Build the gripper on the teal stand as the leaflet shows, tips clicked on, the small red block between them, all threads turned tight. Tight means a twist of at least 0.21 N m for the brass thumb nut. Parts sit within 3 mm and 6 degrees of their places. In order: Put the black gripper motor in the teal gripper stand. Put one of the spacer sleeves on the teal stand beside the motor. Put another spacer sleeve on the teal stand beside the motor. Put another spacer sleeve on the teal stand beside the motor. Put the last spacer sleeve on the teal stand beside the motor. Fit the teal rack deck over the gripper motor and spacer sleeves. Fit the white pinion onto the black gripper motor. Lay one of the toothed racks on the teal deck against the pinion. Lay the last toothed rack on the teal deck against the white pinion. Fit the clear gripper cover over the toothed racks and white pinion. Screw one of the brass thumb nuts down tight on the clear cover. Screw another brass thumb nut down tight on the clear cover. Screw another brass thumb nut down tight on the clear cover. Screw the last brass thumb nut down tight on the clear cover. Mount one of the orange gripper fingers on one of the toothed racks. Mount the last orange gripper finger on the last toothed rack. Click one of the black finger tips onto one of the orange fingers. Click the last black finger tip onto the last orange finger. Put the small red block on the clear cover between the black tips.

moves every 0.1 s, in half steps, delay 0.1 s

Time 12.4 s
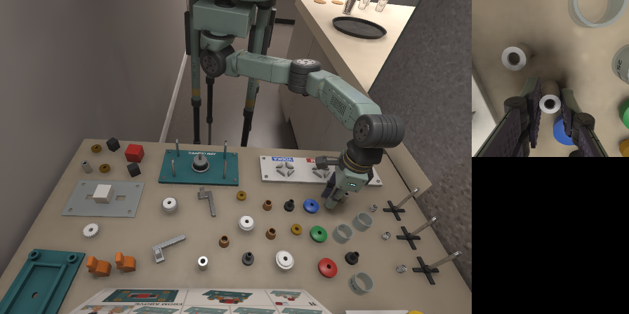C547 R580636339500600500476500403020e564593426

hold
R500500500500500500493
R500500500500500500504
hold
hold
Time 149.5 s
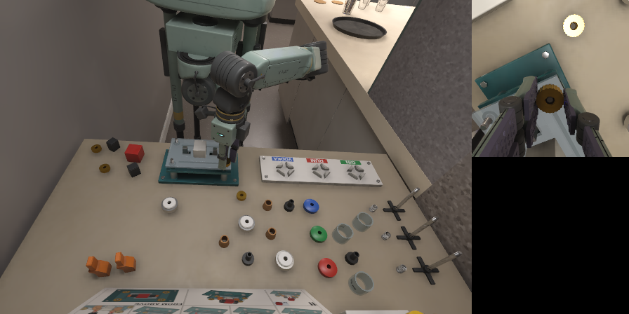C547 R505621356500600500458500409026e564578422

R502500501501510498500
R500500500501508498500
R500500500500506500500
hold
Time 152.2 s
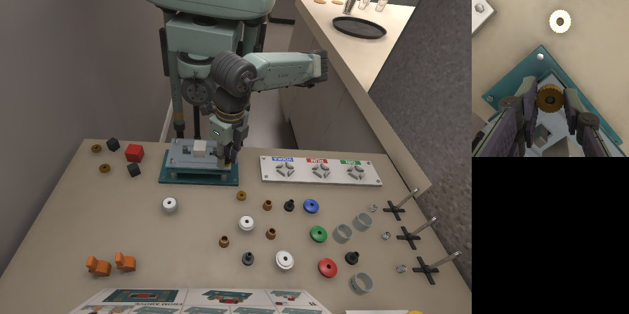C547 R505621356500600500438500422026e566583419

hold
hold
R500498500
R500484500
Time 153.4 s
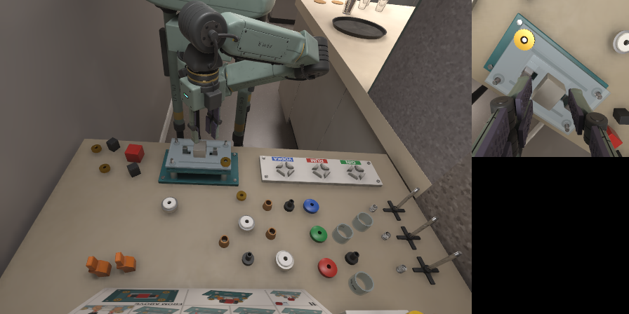C547 R487603361501600499420500440038e559572408

R402502533502542501500
R419502528502532501500
R444502519501522503500
R470500510501512503500
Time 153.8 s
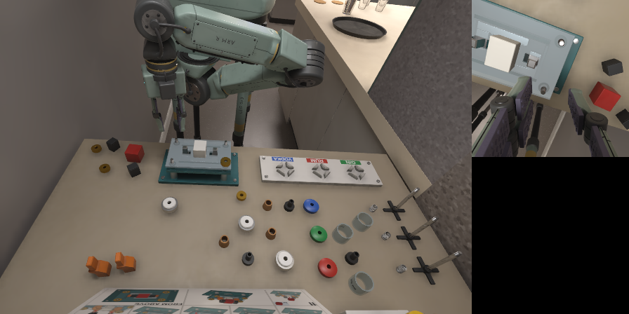C547 R467603368501600500406501466038e550568391

R488500504
hold
R500502500
hold
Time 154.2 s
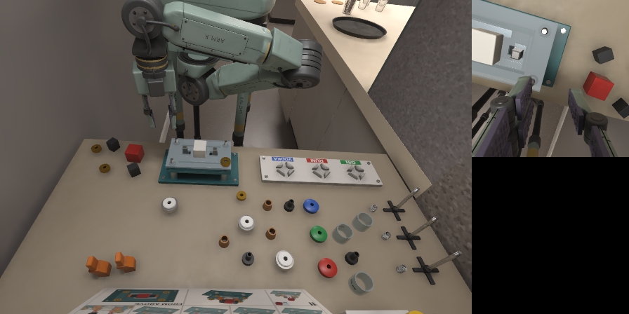C547 R463602369500600500404500471038e548567388

hold
R501500498
R499500497
hold
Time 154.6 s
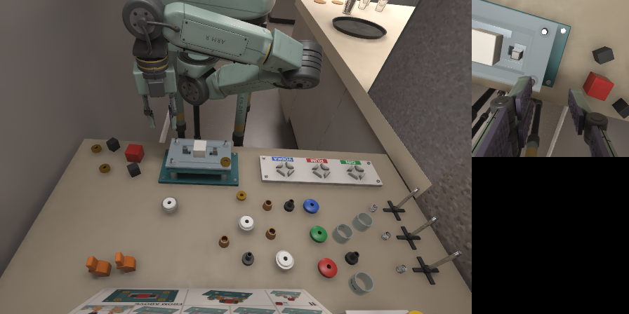C547 R463603369500600500404500471038e548568388

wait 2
B500501501
B501505502
B503511505
B504517508
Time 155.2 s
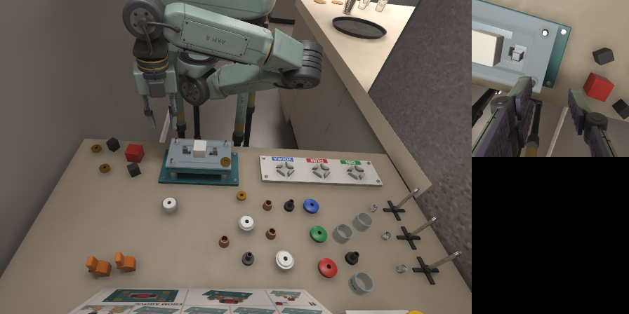C547 R464603369500600500404500471038e549567388

B505522510
B506527512
B508532514
B508536516
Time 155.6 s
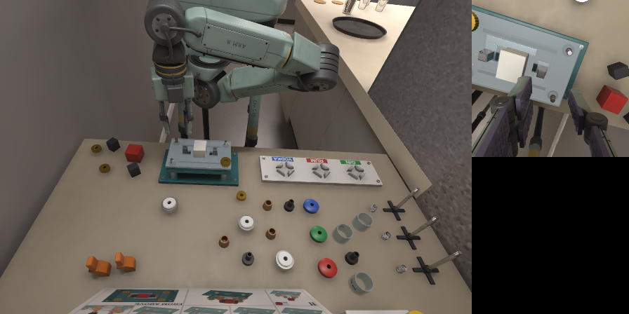C547 R475603365500600500405500469038e560567386

B509539518
B509541519
B509542520
B509543519
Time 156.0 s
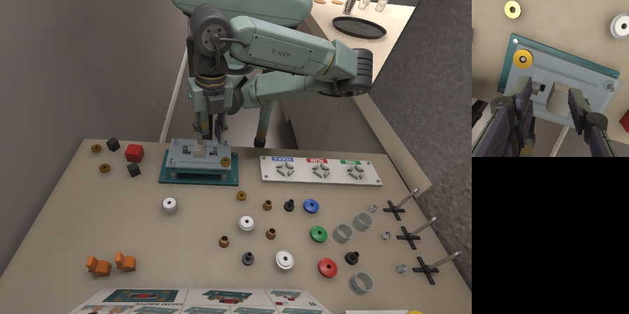C547 R497603357500600500407500464038e580567383

B510543520
B510542519
B509540518
B508538517
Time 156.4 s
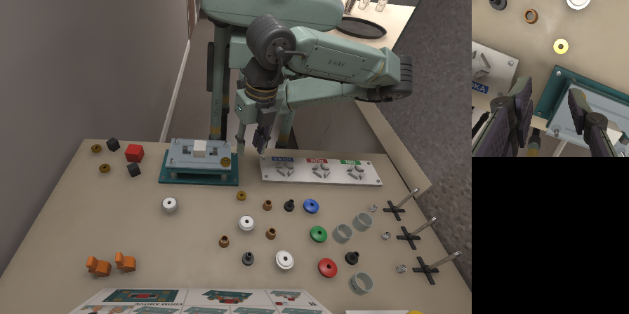C547 R522603351500600500409500458038e603568381

B508535516
B507531515
B506527513
B505521510
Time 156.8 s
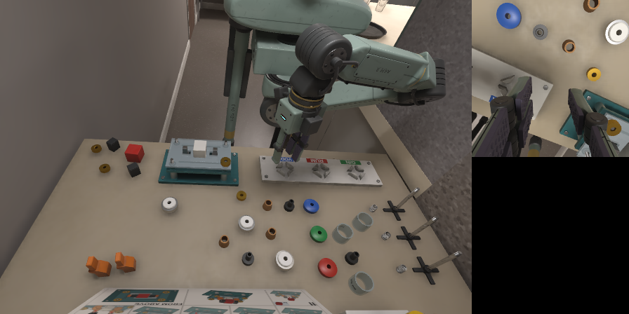C547 R543603346500600500411500454038e622568381

B504515507
B503510504
hold
hold
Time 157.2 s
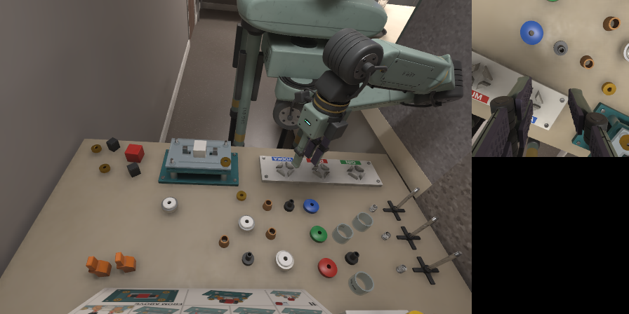C547 R553603345500600500412500452038e632568381

hold
R500500500
hold
hold
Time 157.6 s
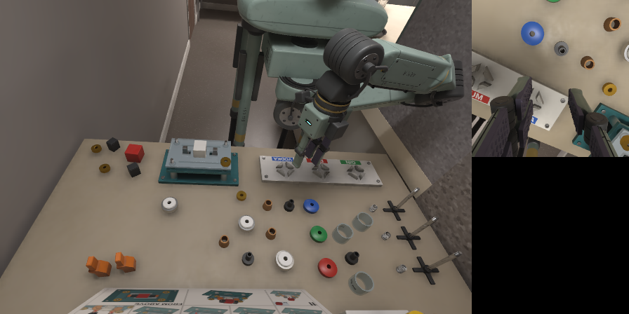C547 R553603345500600500412500452038e632568381

hold
R497482501
R490462501500496500500
R457456504500480500500e468460480
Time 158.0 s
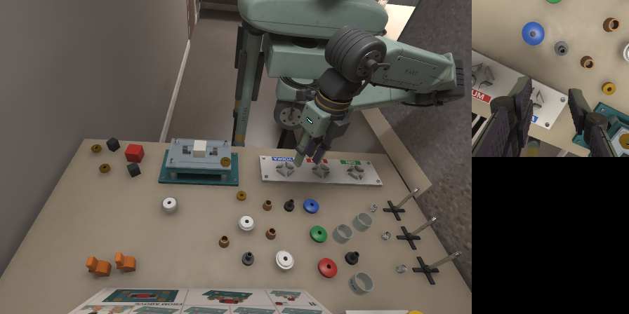C547 R553600345500600500412500452038e631567381

R425464508500464500500e450460448
R398488510500454500500e437472416
R383512510500446500500e425484400
R379524513500444500500e415490398
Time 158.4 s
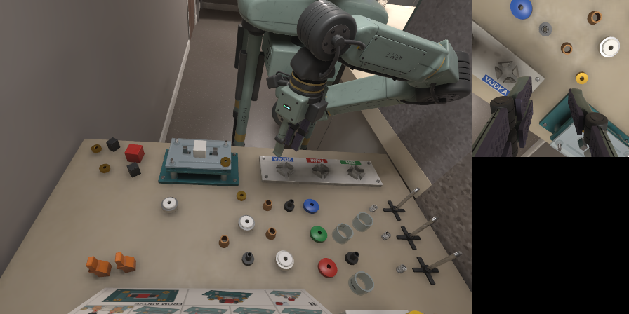C547 R536595346500600500429500430038e622560371

R377526513499442502500e404494401
R379526513499442502500e396500405
R375528512499442502500e385508408
R375528512499442502500e377518414
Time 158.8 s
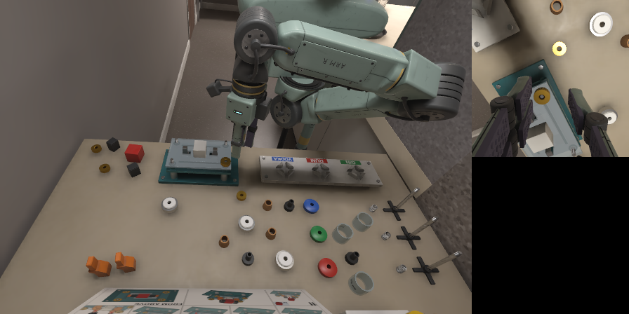C547 R510600349501600500465500406038e601557350

R378526512501444503500e373530424
R377526513501442503500e366540431
R375526512499442502500e360550442
R375526512499442502500e359556455
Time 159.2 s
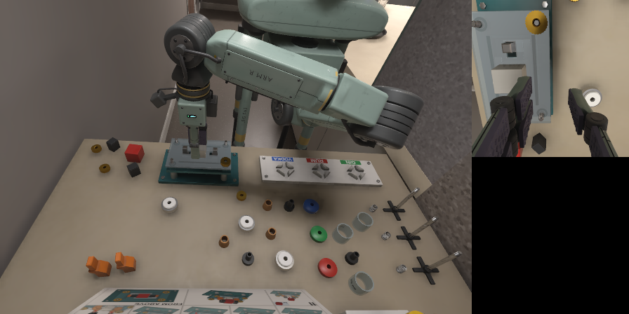C547 R484606352501600501506501400038e573562333

R375528512499442502500e369536480
R378528512499444502500e382518500
R379526513498444503503e383518510
R375528512498442503500e386514521
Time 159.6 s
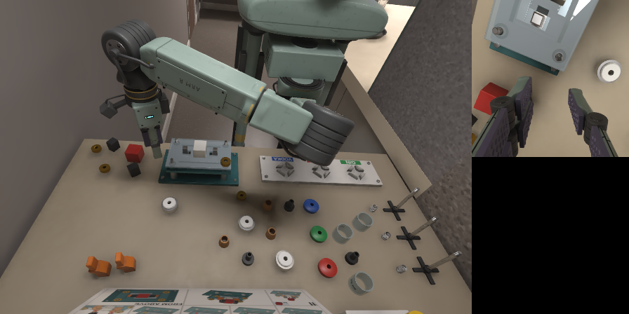C547 R458611354501600501546500411038e545570328

R375530512499442502500e390506533
R379530510499444502500e397506542
R388536511499448502500
R409558507498458503500
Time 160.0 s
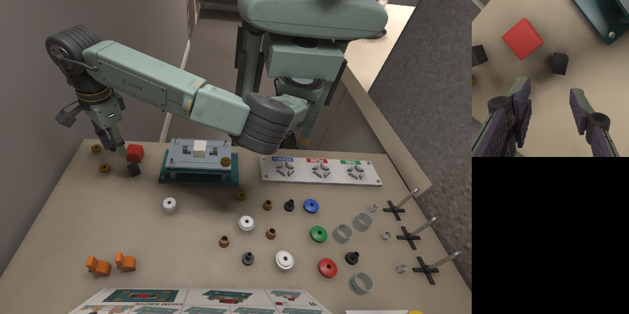C547 R432617357501600501578499437041e520572335

R437574503498470503500
R468572499499484502500
R489554498
R499530497
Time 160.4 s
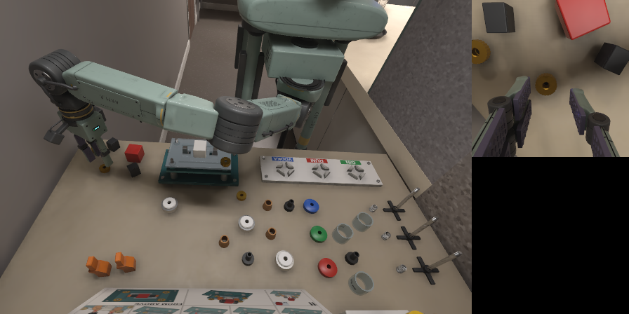C547 R420630358501600500588499453041e508578340

hold
hold
hold
R497512501
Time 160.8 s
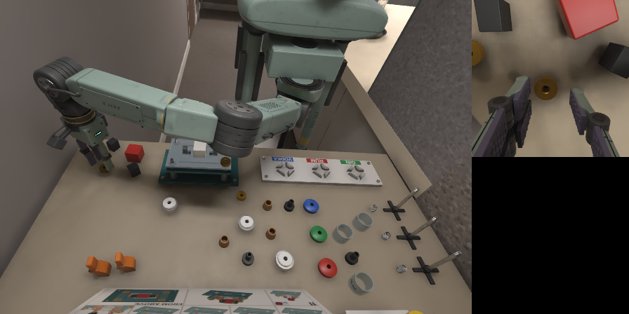C547 R420633358501600500588500453041e508579339

R493524503
R495532504
R496530502
R500520500499500502500
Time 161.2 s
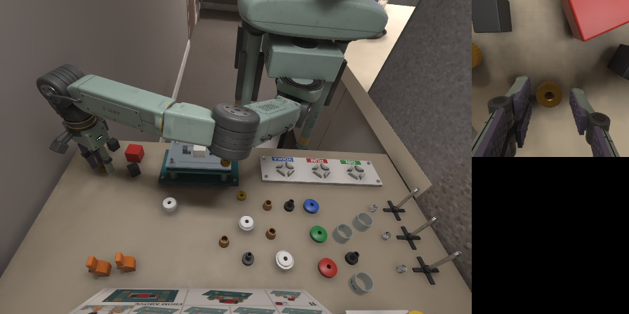C547 R420638359501600500588500453041e507581339

hold
R500500500
R499498502500500500482
hold
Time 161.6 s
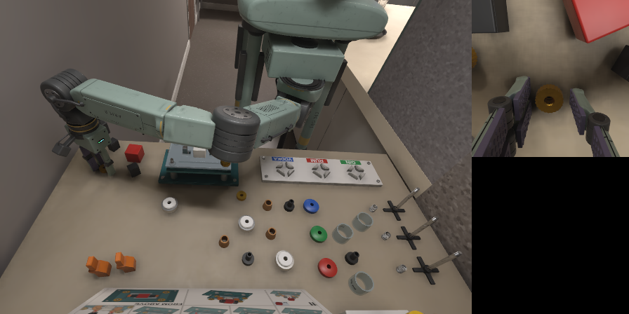C547 R419639359500600499588500453041e508582338

R500500500
hold
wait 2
R500500500500500500494
hold
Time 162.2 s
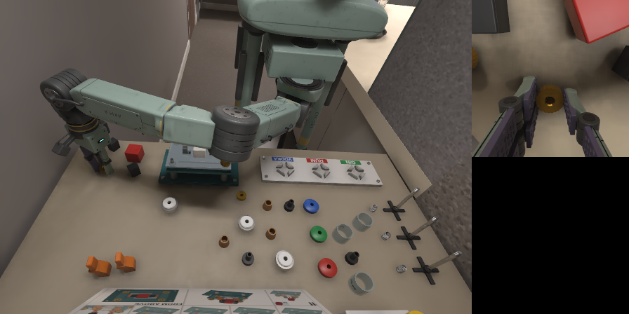C547 R419639359500600500588500453027e507582338

hold
hold
hold
R500482500
R504460500500498500500
